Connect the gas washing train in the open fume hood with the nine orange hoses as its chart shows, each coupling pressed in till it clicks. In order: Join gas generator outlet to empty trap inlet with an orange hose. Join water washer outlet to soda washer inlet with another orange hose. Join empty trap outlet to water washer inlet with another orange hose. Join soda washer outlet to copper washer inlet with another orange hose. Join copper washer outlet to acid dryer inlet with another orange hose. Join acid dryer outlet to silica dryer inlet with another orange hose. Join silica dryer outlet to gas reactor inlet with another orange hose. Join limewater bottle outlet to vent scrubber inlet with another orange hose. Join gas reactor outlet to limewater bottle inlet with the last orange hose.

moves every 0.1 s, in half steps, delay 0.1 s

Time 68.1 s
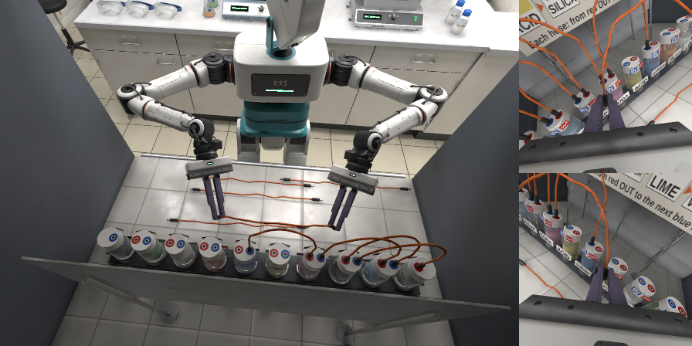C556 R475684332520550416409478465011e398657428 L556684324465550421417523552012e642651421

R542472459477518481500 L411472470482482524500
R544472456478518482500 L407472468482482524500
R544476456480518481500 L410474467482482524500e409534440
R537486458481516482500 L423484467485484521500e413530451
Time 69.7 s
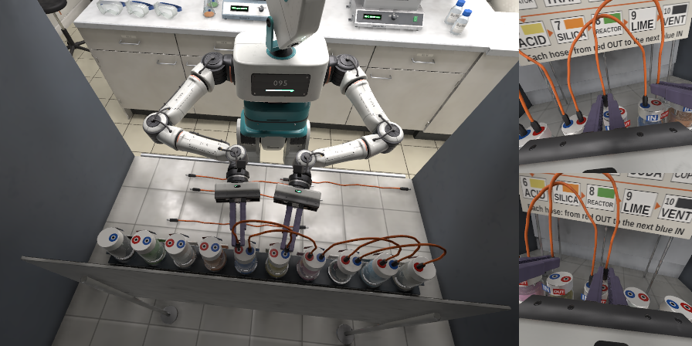C556 R490680310504517402400499496011e419671409 L523680307477518404403500523012e609669399

R500514500 L498514499
R500518500 L498520499
R500520500 L500522500
R500522500 L500522500
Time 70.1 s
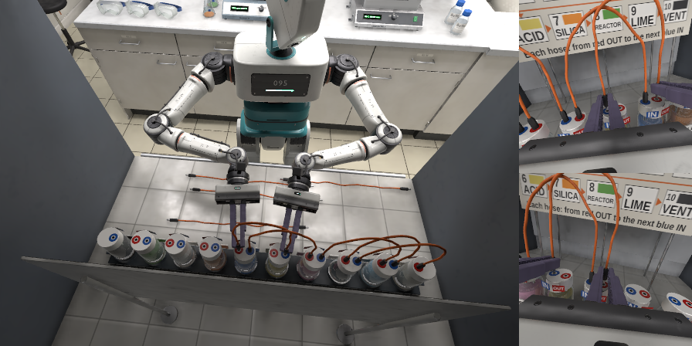C556 R490683310504517402400499496011e419672409 L523683307477518404403500523012e608671399

R500524500503500500500 L500524500
R500530500 L500532500504500498500
R500536500506500499500 L500538500507500498500
R501540498507500501500 L500542500508500499500e496504499
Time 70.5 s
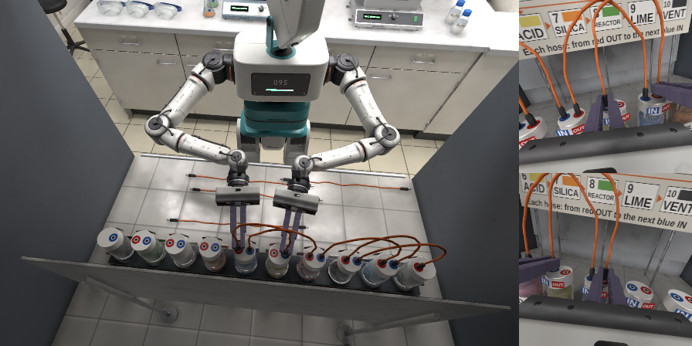C556 R490685311504516401400500496011e420674410 L523685307477516404403501523012e608673399

R500542497 L498546499
R500542497 L500546497
R501530498 L500534500510500498500
R501524498 L500528500
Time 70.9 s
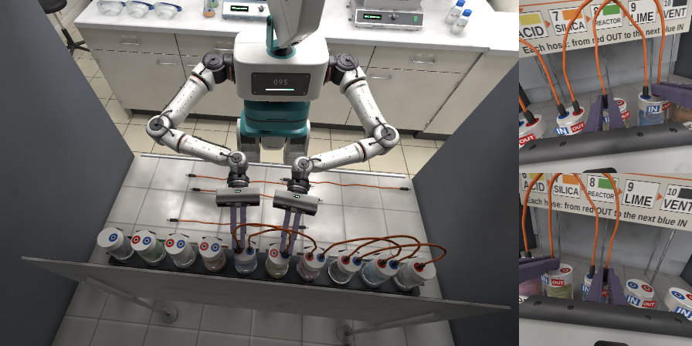C556 R490686311504515401400500496011e420676410 L523686307477515404403500523012e608674399

R500516500507500501500 L500518500507500498500
R500504500503500500500 L500504500504500498500
R500500500 L500500500
hold
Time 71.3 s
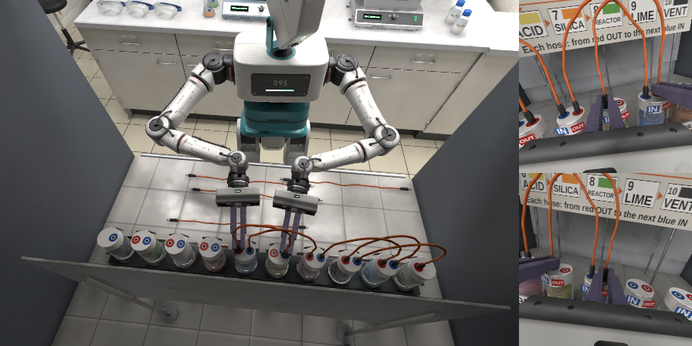C556 R490686310504516401400500496011e420676410 L523686307478517404403500523012e608674399

L500498500500500500500
hold
R500498500500500500510 L499498502500500500510
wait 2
L502500501
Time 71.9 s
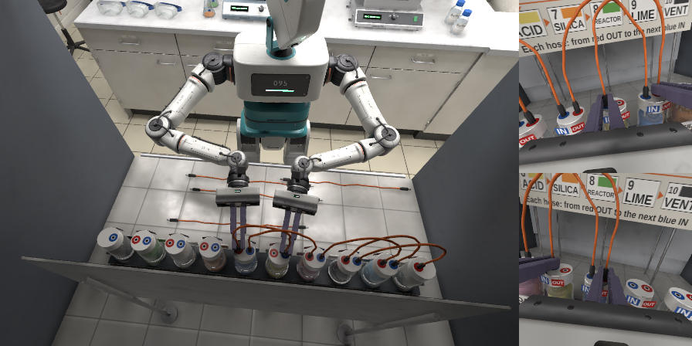C556 R490686310504517402400500496013e420675410 L523686307478517404403500523018e608673399

hold
R501500506 L502502504
R499500514 L503498513
R500498528502498501500e486492507 L508498528501502498500
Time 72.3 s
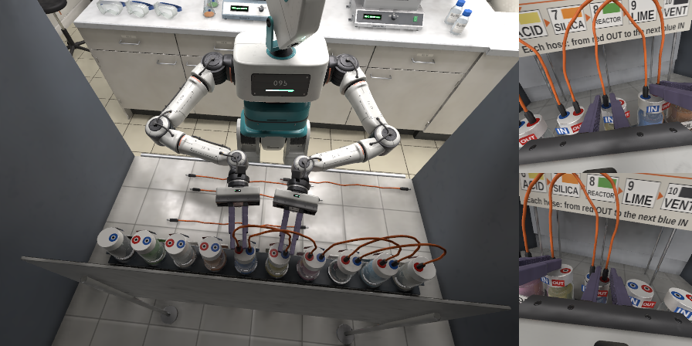C556 R490686311504517402400500496021e420675410 L523686308477517404403500523022e608673399

R502498541503496503500e481488510 L515498541503502497500
R510500550508494506500e485488508 L526498547505506494500
R519504552511490512500e488484505 L537502549510510488500
R527506549516486516500 L548506545514514480500
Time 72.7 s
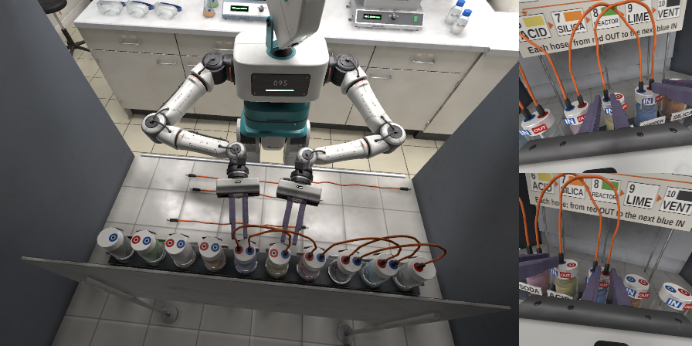C556 R491686319506520402400498493021e416673412 L526686316476520405403502525022e614672402

R533508545520482519500 L555510543516518477500e572450536
R537508543523480522500 L559510541519520474500e575444544
R538510545523478522500 L562510544520522473500e569444549
R539510548523478522500e499480494 L562510544519522474500e563444552
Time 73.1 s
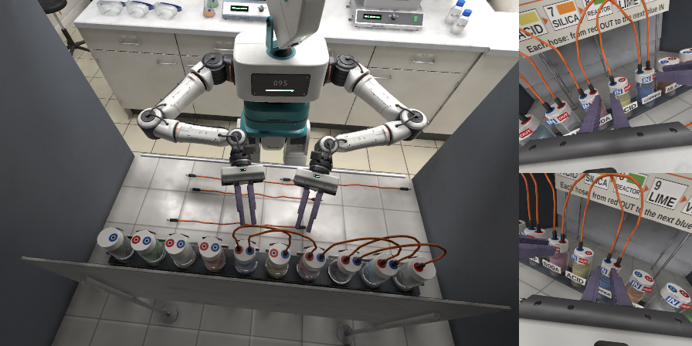C556 R498687330515535407403485479021e415667411 L538687326469535412409514538022e630662409

R537510546525478523500e513464487 L562512544520522475500e555450556
R537510546525480523500e514452483 L562510544522520474500
R537510546523480522500e521460481 L562510544520520473500
R534510547523480522500 L562508544519520474500
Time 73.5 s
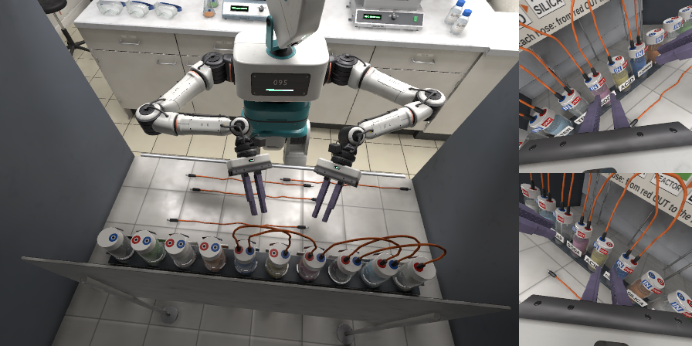C556 R506689340522553418412475460021e417659409 L551689335464554424420524555022e642652421

R533508548523478522500 L564510545519520474500
R533510548523478522500 L564512545520522473500
R533512548523480522500 L564512545520522473500
R533518548523480522500 L567516545520520475500
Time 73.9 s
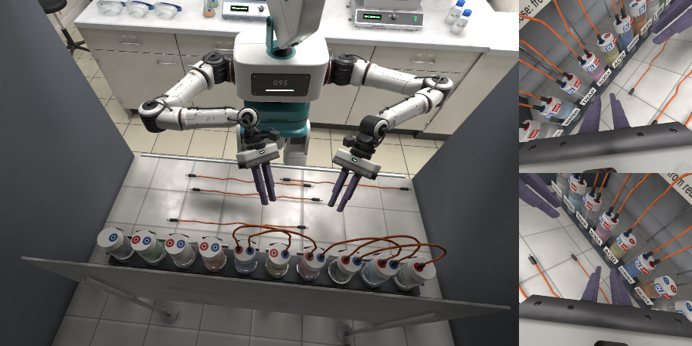C556 R513691350523570433425469442021e423653405 L565691345465570438435530570022e649647432

R533524548523478522500 L567522545520520475500
R533528548523480522500e547480481 L565530546520522473500
R530532548523480522500 L567534545520522473500
R530534548522478523500 L570536545519520474500e509498520
